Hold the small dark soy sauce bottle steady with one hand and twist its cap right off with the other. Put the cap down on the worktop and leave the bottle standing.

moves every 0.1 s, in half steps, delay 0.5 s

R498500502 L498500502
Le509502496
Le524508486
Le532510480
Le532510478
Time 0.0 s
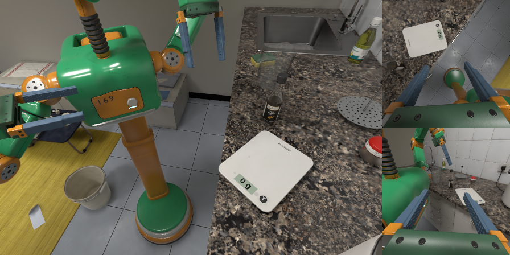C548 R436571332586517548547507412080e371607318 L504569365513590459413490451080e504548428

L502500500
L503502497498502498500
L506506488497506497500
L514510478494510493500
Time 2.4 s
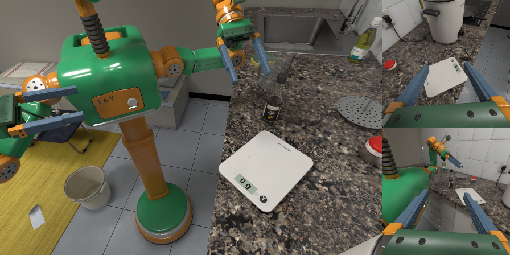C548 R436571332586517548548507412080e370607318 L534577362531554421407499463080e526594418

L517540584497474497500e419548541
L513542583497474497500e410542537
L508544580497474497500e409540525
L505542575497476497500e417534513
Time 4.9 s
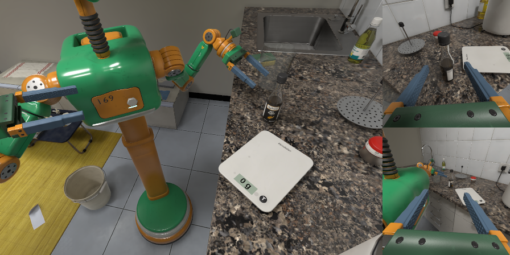C548 R436570332586517548547507412080e370607318 L555611400569540440434500425080e482626429

L529546473502500500500
L524538478
L516524488
L507512496
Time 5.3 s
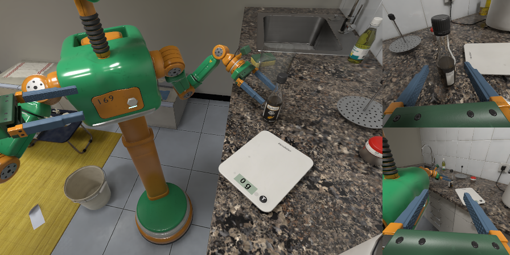C548 R436571332586517548547507412080e370607318 L563623393569540440434500425080e483630422

hold
hold
L498500500500500500460
L498500500500500500460
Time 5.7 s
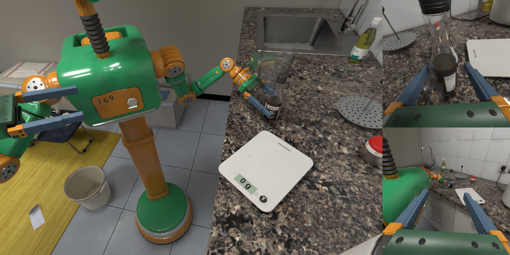C548 R436571332586517548547507412080e370607318 L569631388569541440434500425080e484632417

L498500502500500500460
L498500502500500500460
L498500500500500500490
L498500500498500500490
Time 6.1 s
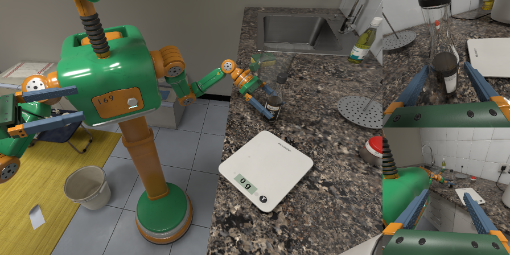C548 R436571332586517548547507412080e370607318 L569631388569541440434500425067e484632417

L498500500498500500490
L498500502500500500500
hold
hold
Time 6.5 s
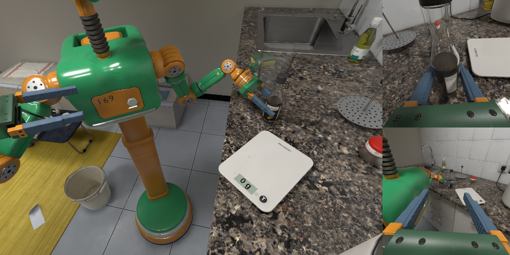C548 R436571332586517548547507412080e370607318 L569631388569541440434500425050e484632417

hold
hold
hold
hold
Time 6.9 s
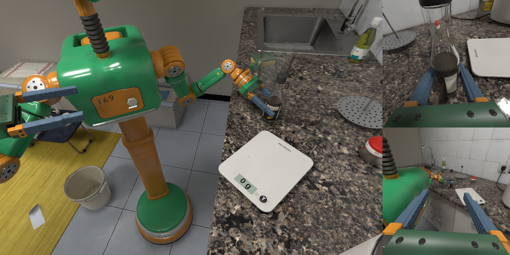C548 R436571332586517548547507412080e370607318 L569631388569541440434500425050e484632417

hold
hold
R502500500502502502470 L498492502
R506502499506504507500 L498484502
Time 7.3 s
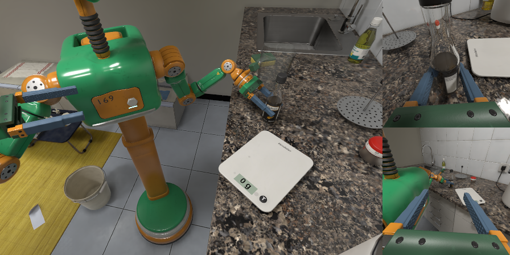C548 R436571332586517548547507412080e370607318 L569631388569541440434500425050e484632417

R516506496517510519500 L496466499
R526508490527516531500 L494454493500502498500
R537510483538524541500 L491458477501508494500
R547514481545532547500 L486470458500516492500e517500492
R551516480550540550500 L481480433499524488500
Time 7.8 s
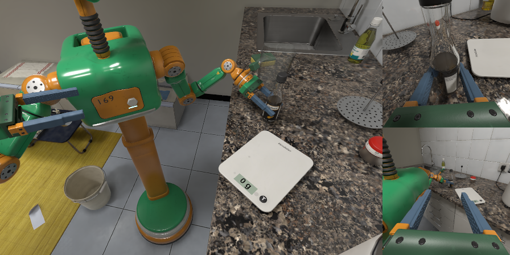C548 R437571332586518547546510412050e370606318 L569630388569541440434500425050e485632418

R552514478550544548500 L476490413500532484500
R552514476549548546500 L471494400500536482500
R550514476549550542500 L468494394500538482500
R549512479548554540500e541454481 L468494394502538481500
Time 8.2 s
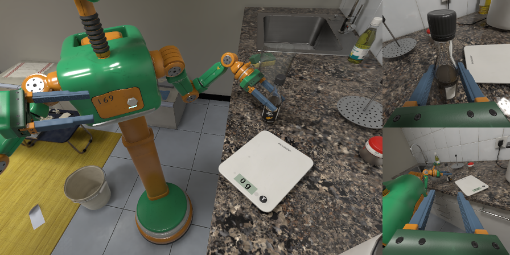C548 R445573329586531540524543413050e369598315 L567622384567539436430503428051e488631419

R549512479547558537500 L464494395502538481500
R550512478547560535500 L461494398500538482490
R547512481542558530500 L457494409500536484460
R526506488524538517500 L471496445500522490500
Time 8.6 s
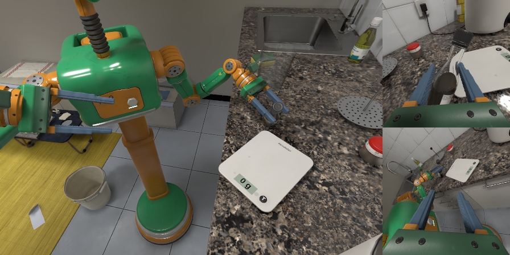C548 R456576324583549526477572435050e374586311 L562620363554532422416513447051e490632414

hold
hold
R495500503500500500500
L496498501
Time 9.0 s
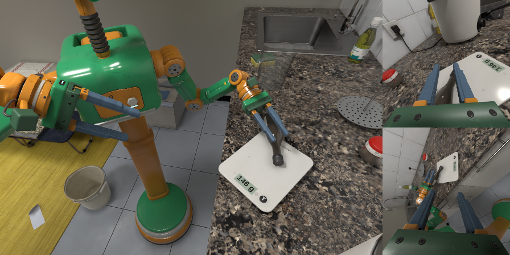C548 R467579319576564511439576479050e385575308 L555619341536528411408525471009e495632409

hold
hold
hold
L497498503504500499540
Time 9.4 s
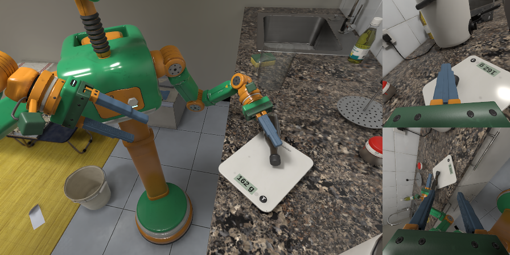C548 R468579319575566509436575485050e385574309 L554619339533527410407526474000e495632408

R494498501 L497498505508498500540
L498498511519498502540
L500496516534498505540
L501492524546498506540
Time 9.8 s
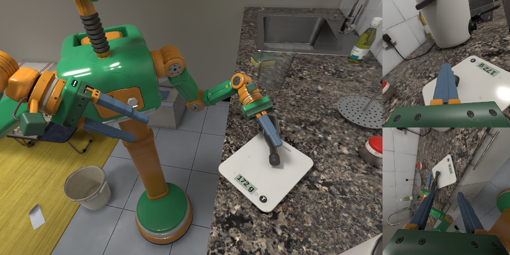C548 R468579319575566509435575486050e386574308 L554619339533527410407526474000e495632408

L502490528555498508540
L501492533558500510540
L502492534559500509540
L500494535560502511525e571382505
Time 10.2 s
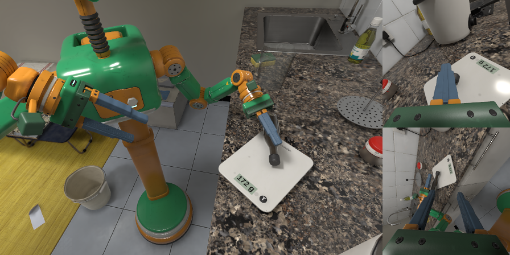C548 R468579319575566509436575486050e386574308 L554619341533540415407528477000e502629410

L498496535560502511500e555376500
L498500535558504513500
L498502537558504513500
L498504537556504514500
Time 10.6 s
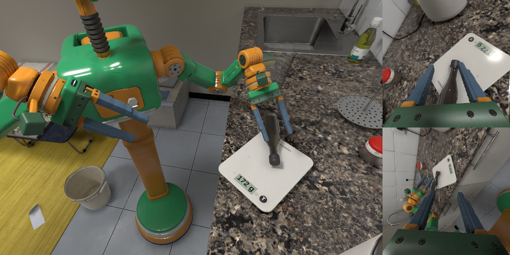C548 R468579319575566509435575486050e386574308 L555617347529574439405529489075e521611413

L498506537557504516500
L498506537553504517500
L497506531549506516500
L495504522536504512500
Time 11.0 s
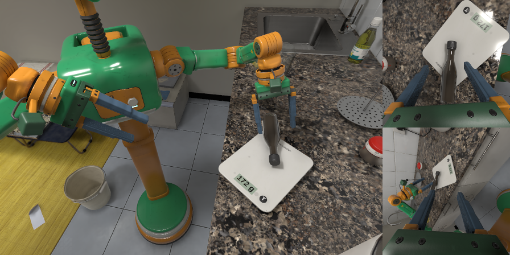C548 R468579319575566509435575486050e386574308 L555618354519595477402521502080e530584411

R497500503 L495504515522502507500
L498502509511502504500
L497500507
L497500503500500500500
